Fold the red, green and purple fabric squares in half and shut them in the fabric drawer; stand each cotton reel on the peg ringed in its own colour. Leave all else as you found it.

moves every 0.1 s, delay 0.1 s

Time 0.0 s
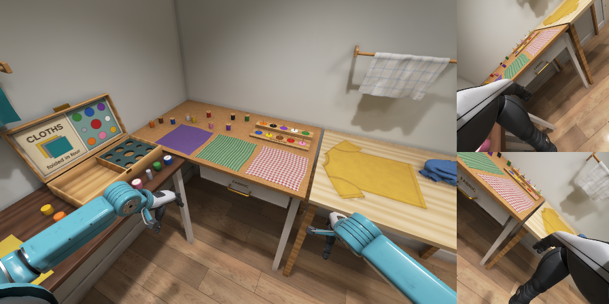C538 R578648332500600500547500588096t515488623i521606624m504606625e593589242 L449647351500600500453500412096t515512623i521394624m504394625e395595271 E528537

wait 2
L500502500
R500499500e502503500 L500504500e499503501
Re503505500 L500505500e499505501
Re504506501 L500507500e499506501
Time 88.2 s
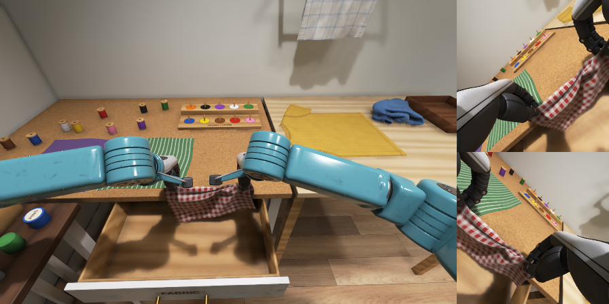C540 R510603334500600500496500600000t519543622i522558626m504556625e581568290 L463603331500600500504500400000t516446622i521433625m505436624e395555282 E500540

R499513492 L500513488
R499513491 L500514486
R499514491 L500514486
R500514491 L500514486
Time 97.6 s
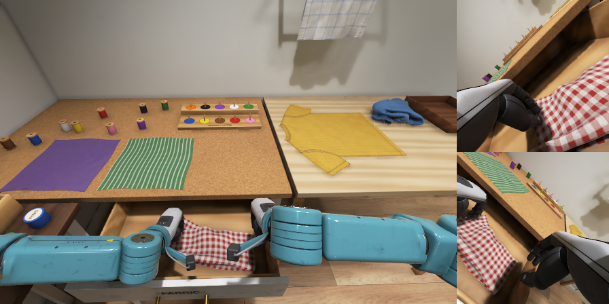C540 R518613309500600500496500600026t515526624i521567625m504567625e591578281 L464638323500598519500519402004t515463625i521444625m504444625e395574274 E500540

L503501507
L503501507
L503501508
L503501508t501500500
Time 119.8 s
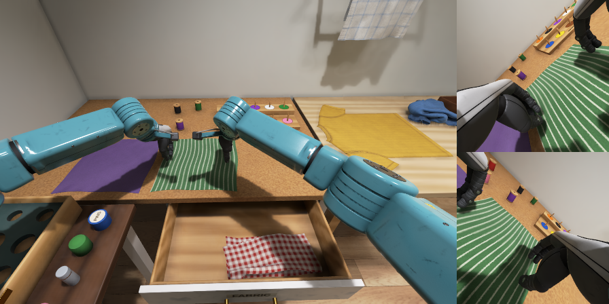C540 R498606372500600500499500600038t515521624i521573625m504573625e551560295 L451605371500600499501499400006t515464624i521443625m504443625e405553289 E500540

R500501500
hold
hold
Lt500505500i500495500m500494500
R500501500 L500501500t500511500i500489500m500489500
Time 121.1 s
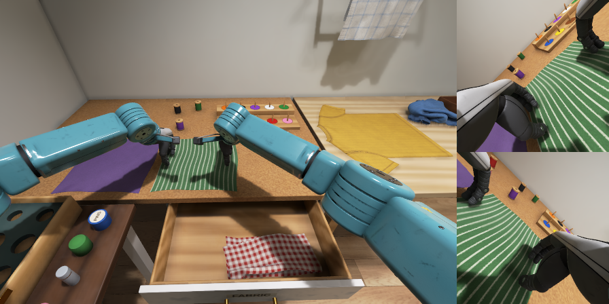C540 R498609372500600500499500600038t515521624i521573625m504573625e551562295 L451609371500600500501500400038t515480624i522427625m504427625e406555289 E500540

R500504500e501496501 L500504500
R500503500e501497501 L500504500
R500503500e500499501 L500504500
R500502500
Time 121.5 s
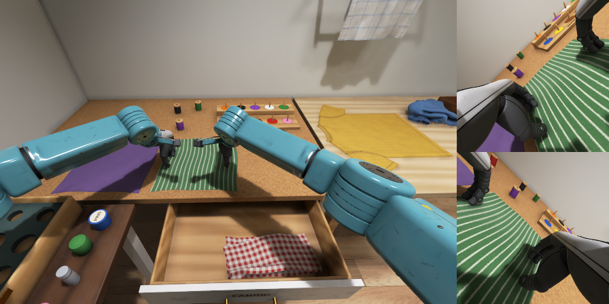C540 R498610372500600500499500600038t515520624i521573625m504573625e551561296 L451610371500600500501500400038t515480624i522427625m504427625e406556289 E500540

R500502500 L500502500
Li499500500
hold
Lm501500500
Rt500503500i500498500m500497500 Lt500497500i500502500m501502500
Rt500506500i500496500m500495500 Lt500495500i500504500m500504500
hold
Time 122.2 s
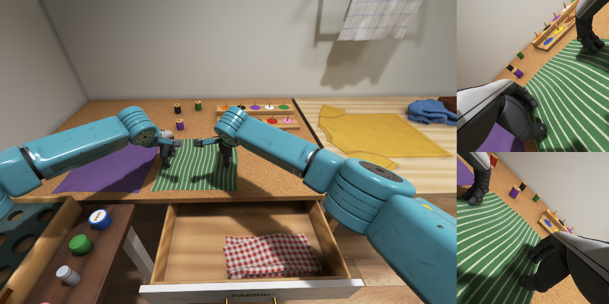C540 R498610372500600500499500600035t515521625i521571625m504571625e551561296 L451610371500600500501500400036t515478624i521428625m504428625e406556289 E500540

Ri500496500m500495500 Lt500495500i500505500m500505500
Rt500501500i500496501m500495500 Lt500495500i500505500m500504500
Ri500496500m500495500 Li500505500m500504500
Ri500495500m500495500 Lt500495500i500506500m500505500
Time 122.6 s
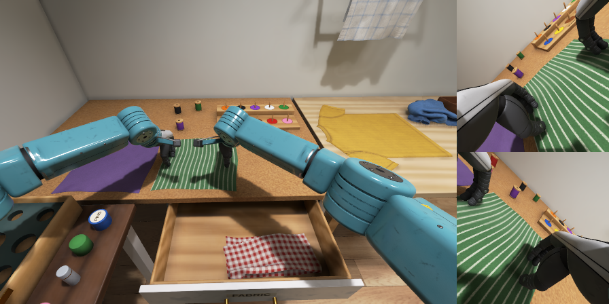C540 R498610372500600500499500600029t515521625i521567626m504565625e551561296 L451610372500600500501500400027t515473624i521430626m504433625e406556289 E500540

Ri500494500m500495500 Lt500495500i500507499
Ri500495500m500495500 Li500502499m500505500
Ri500494500m500495500 Lt500496500m500505500
Ri500493500m500495500 Lt500495500m500505500
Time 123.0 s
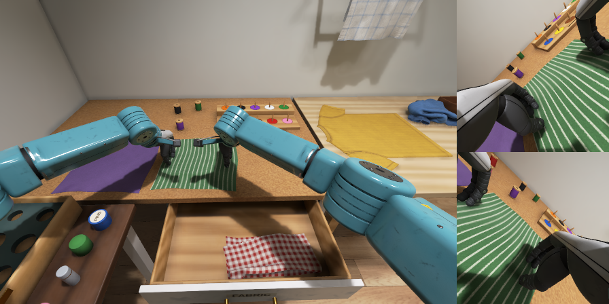C540 R498610372500600500499500600024t515521625i521562626m504559625e551561296 L451610371500600500501500400018t515469624i521433625m504439625e406556289 E500540

Ri500493500m500495500 Lm500505500
Ri500497499m500494500 Lt500495500m500505500
Rm500494500 Lt500494499m500505500
Rm500494500 Lt500493499m500505500
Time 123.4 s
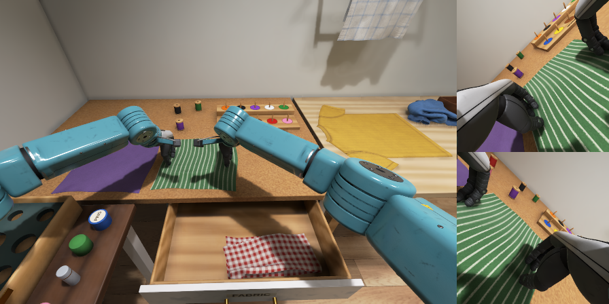C540 R498610372500600501499499600019t515522625i522559626m504553626e551561296 L451610371500600500501500400013t515467625i521433625m504445625e406556289 E500540

Rm500494499 Lt500492499m500505500
Rt501510498i499494498m501498498 Lm500505500
Rt502522494i499487495m501495496 Lt500492499m500505500
Rt503532489i498481492m501493495 Lt500492499m500505499
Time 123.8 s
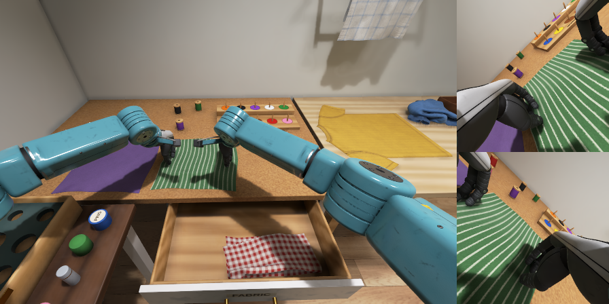C540 R498611372500600500499500600005t515530623i521553624m504548624e551561296 L451610371500600500501500400004t515461625i521433625m504450626e406556289 E500540

Rt503527489i499484492m500493496 Lt500494499m500501499
Rt502518492i500488494m500494497 Lt500495500
Rt500494504i503504503m500502503
Rt500496504 Lt500496500
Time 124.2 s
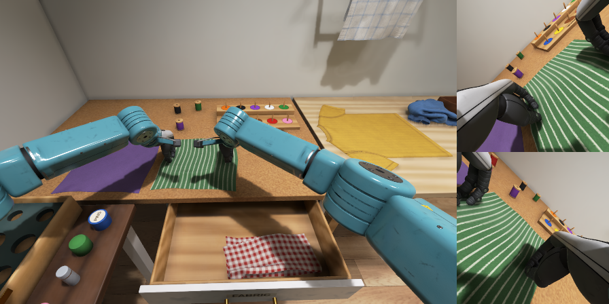C540 R498611372500600500499500600000t515540621i517550623m503544622e551561296 L451610371500600500501500400000t515456625i521433625m504450625e406556289 E500540

Rt500499503i504502502m501506503 Lt501490495i500507498m501505498
Rt500503501i502498501m500501501 Lt502477490i500516496m501510496
Rt500504501 Lt504469484i499520494m501513494
R500500500t500504500i500496499 L500500500t502476487
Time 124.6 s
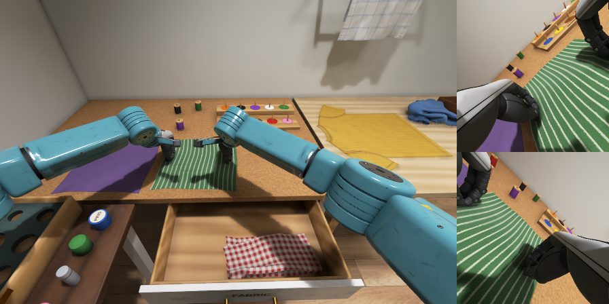C540 R498610372500600500499500600000t515539625i522551626m504548625e551561296 L451611371500600500501500400000t517447622i521439624m505455624e406556289 E500540

Rt500506500i500496499
R500501501t500507500m500499500 Li499516494
hold
Rt501510497i499495498m500497499
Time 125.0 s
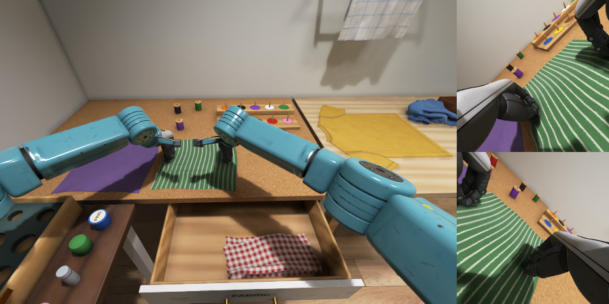C540 R498610372500600500499500600000t515540626i522550626m504548626e551561296 L451610371500600500501500400000t516445621i521438625m505459622e406556289 E500540

Rt502524491i497486494m501493496
Rt504534485i496479490m501489494
Rt505535483i498477488m502489493
Ri500476488 Lt502488493i500512496m500498500
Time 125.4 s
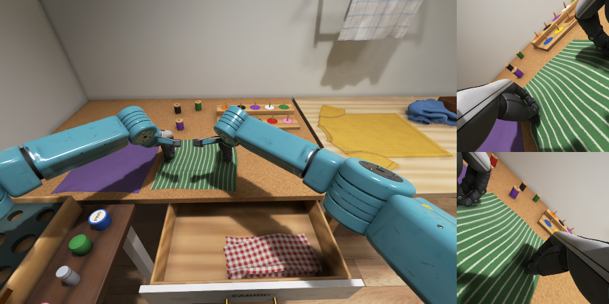C540 R498610372500600500499500600000t514543625i521548625m505547625e551561296 L451610371500600500501500400000t516445621i521438625m505459622e406556289 E500540

Rt505535483 Lt501496496i500506498m499496501
R500500500i497479489 L500499501t499504500i500501500m499493502
R500498500 L500497500t499509501i500497501m499493503
R500495500m503491495 L500495500
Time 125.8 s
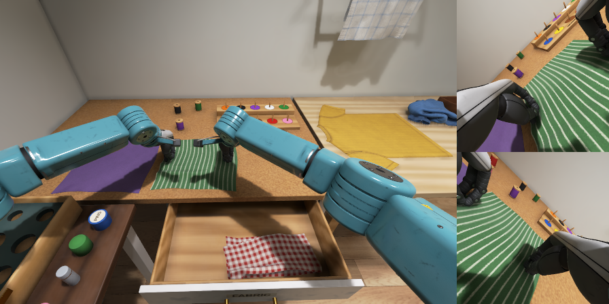C540 R498610372500600500499500600000t513545625i521548625m503546625e551561295 L451610371500600500501500400000t516448621i521437625m504455622e406555289 E500540

R500493500t506532484 L500494500
R500494500 L500495500
R500496500 L500497500t498503501i500501500m500498501
Rt502498500i500502501m502504501 L500498500t498507502i500504500m500497501
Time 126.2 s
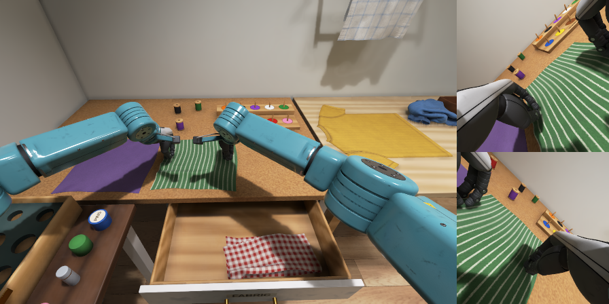C540 R498608372500600500499500600000t513545625i521548625m502546625e551560296 L451608371500600500501500400000t517452621i521435626m504453624e406555289 E500540

Rt502497500i500503501m501505501 Li500505500
Rt501498499i501502500 Lt498506502i500505500m500497501
Rm500502500 Lt498503502i500505500
Rt500501499 Lt498503501m500497501
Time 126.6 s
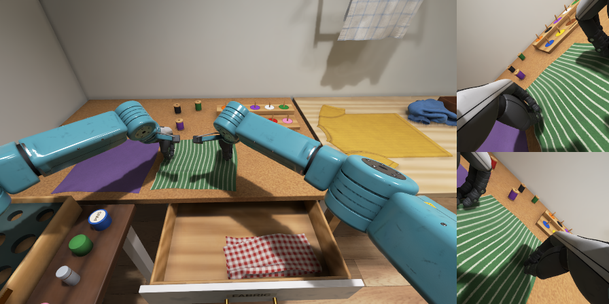C540 R498608372500600500499500600000t514541625i522550625m504551626e551560296 L451607371500600500501500400000t515459623i521441626m504450625e406554289 E500540

Rt500498500i500505501m500504500 Lt499511501i500497500m500488501
R500500501t501485501i502521503m500517501 Lt500516500i500490500m500485500
Rt501474501i501532502m500528501 L500500501t500519500i500485500m500482500
Rt501471499i501531500m500529499 Lt501519500i500482500m500482500
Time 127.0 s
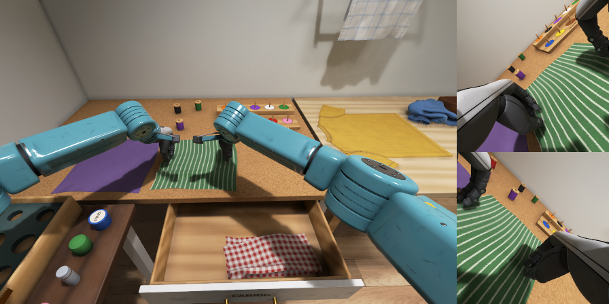C540 R498608372500600500499500600022t514528626i523565629m503566627e551559296 L451607372500600500501500400024t514473624i521433626m504435625e406554289 E500540

Ri499520498 Lt501518500i500482499m500481500
Rt501491499i498510497m501509499 Li500487500m500486500
Rt501497500
Li500498500
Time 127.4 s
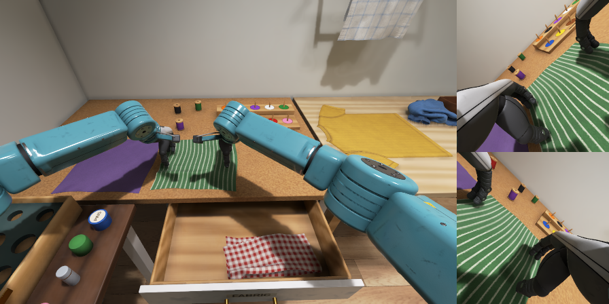C540 R498607372500600500499500600060t515509624i521584626m504585625e551559296 L451607372500600500501500400059t515490624i521415626m504416625e406554289 E500540

hold
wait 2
R500500501 L500500501
R500500502 L500500502
R500500502 L500500502
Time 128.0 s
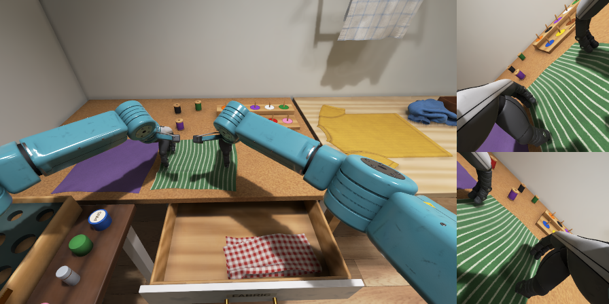C540 R498608372500600500499500600061t515509625i521585625m504585625e551559296 L451607372500600500501500400061t515491624i521415625m504415625e406554289 E500540

R500500502e500495501 L500500502
R500499502e500493502 L500500502
R501499502e500494501 L500500502
R500500502e499495501 L500500502
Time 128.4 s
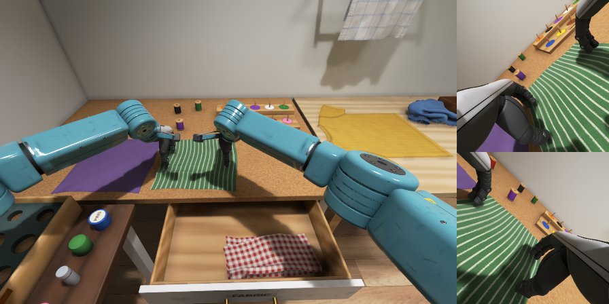C540 R498607373500600500499500600061t515509625i521585625m504585625e551557296 L451607373500600500501500400061t515491624i521415625m504415625e407554290 E500540

R500500502e499495501 L500500502
R500500502e499496501 L500500502
R500500502e499496500 L500499502
R500500502e498496500 L500499502
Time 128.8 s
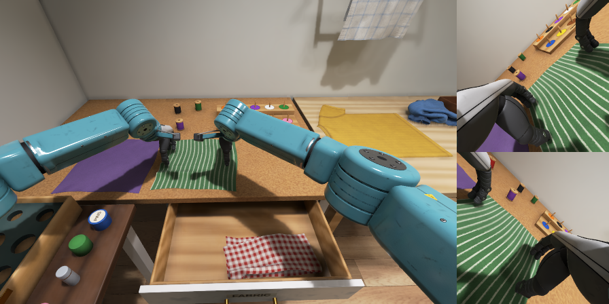C540 R498607374500600500499500600061t515509625i521585625m504585625e550555297 L451607374500600500501500400061t515491624i521415625m504415625e408554290 E500540

Re499495500 L500499502
R500500501
L500500501
hold
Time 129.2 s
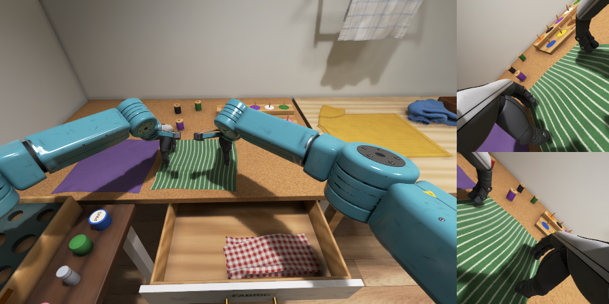C540 R498607374500600500499500600061t515509625i521585625m504585625e549554297 L451607374500600500501500400061t515491624i521415625m504415625e408554290 E500540

hold
hold
R500501500 L500502499
R500502500 L500503498
R500503499 L499504496
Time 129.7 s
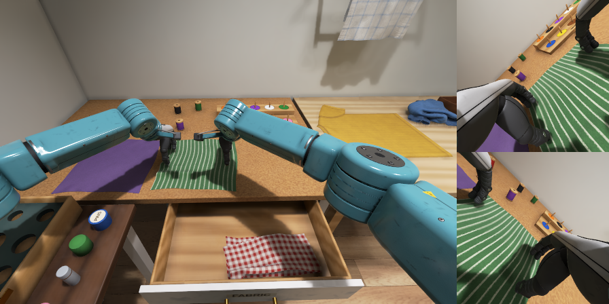C540 R498608374500600500499500600061t515509625i521585625m504585625e549554297 L451608374500600500501500400061t515491624i521415625m504415625e408555290 E500540

R500504499 L499505496
R500505499 L500506496
R500505499 L500505498
R500504500 L500504499
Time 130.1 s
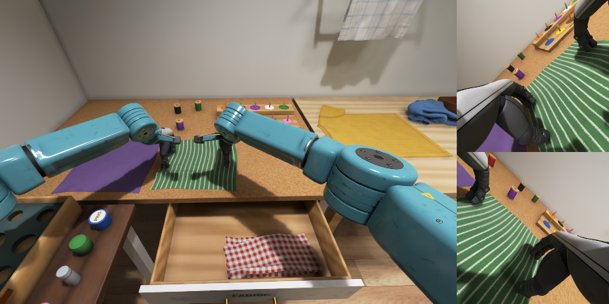C540 R498610374500600500499500600061t515509625i521585625m504585625e549555297 L451610373500600500501500400061t515491624i521415625m504415625e407556289 E500540

R500503500 L500504500
R500503500
L501503500
hold
hold
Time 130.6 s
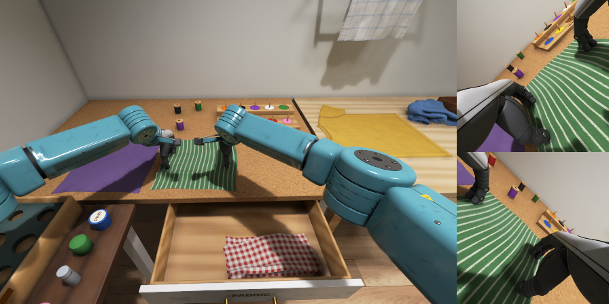C540 R498611374500600500499500600061t515509625i521585625m504585625e549556297 L451611373500600500501500400061t515491624i521416625m504416625e407556290 E500540

Rt500505500i500494500m500495500 Lt500494500i500505500m500505500
hold
Li500505500
Ri500495500m500495500 Lt500495500i500505500m500505500
Rt500504500i500495500m500495500 Lt500495500i500505500
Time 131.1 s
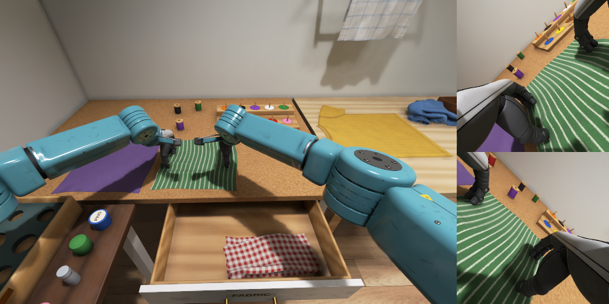C540 R498611374500600500499500600055t515510625i521579625m504582625e549556297 L451610373500600500501500400054t515488624i521419625m504418625e407556290 E500540

Rt500504500i500495500m500495500 Li500505500m500505500
Rt500504500i500495500m500495500 Lt500495500i500505500m500505500
Rt500504500i500495500m500495500 Li500505500m500505500
Rt500505500i500496500m500495500 Lt500496500i500505500m500505500
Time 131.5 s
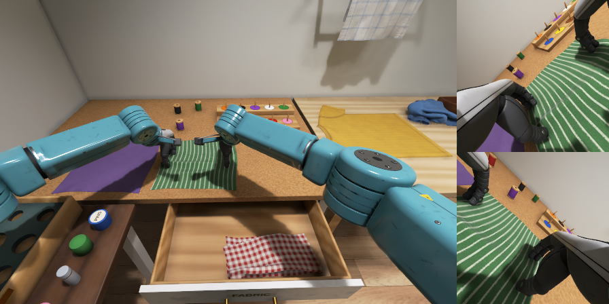C540 R498610374500600500499500600049t515512625i521573625m504579626e549556297 L451610373500600500501500400047t515485624i521422625m504423625e407556290 E500540

Rt500505500i500496500m500495500 Lt500496500i500505500m500505500
Rt500505500i500496500m500494500 Lt500495500i500506500m500505500
Rt500505499i500496500 Lm500505500
R500503500t500506499i500496500m500494499 Lt500495500i500501499m500505500
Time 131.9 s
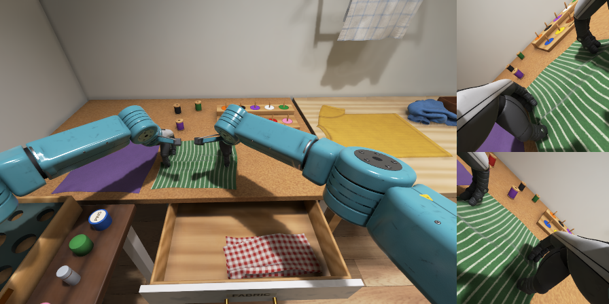C540 R498610374500600501499499600042t515515625i521568625m504576626e549556297 L451610373500600501501501400040t515481624i521424626m504429625e407556290 E500540

Rt500506500i500496500m500494499 Lt500495500m500505500
Ri500495500m500499499 Lm500505500
Rt500504500i500495500 L499503500t501495500m500505500
Rt500505500i500495500m500502500 Lt501495500m500505500
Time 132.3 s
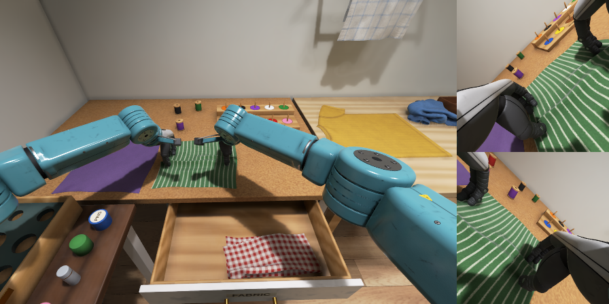C540 R498611374500600500499500600032t515521624i521562625m504572625e549556297 L451610373500600500501500400033t514478625i521425625m504435625e407556290 E500540

Rt500505500i500495500 Lt501494500m500505500
Rt500506500i500494500 Lt500493500m500505500
Rt500506500i500493500 Lt500498499m500505500
Rt500505500i500498499 Lm500505500
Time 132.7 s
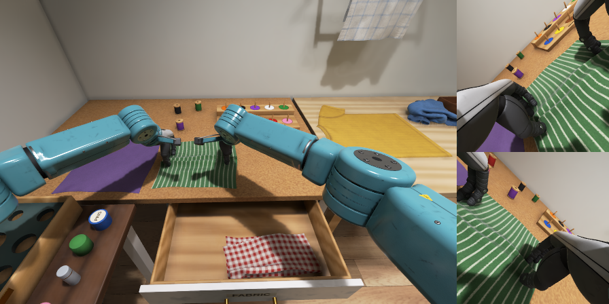C540 R498610374500600501499499600026t515526625i521559626m504574625e549556297 L451610373500600500501500400030t515477625i521425625m504441625e407556290 E500540

Rt500505500 Lm500505500
Rt500505500 Lm500505500
Rt500505500 Lt500499500m501500500
Rt500505500 Lt501488498i500507500m501504498
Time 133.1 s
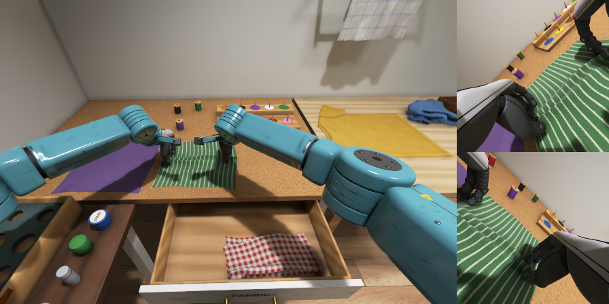C540 R498610374500600500499500600020t515531625i521558625m504574625e549556297 L451610373500600500501500400026t515476624i521425625m504445626e407556290 E500540

Rt500506499 Lt502476493i499515497m501507496
Rt500507499 Lt503470489i499520495m500510495
Rt501507498i500497499m500499500 Lt503477491i499517495m500510496
Rt502518494i499490497m500495499
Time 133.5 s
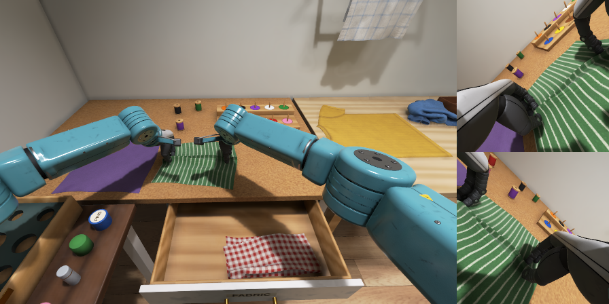C540 R498610374500600500499500600018t515533625i521558625m504574625e549556297 L451611373500600500501500400000t517457619i520439622m504449623e407556290 E500540

Rt504528488i499483493m500491498 Li500509498m501510497
Rt503527487i499484492m500491497 Lt500484493i500511497m501510496
Ri499484492m500493498 Lt500483493m501511496
Lt500482492i500512496m501512495
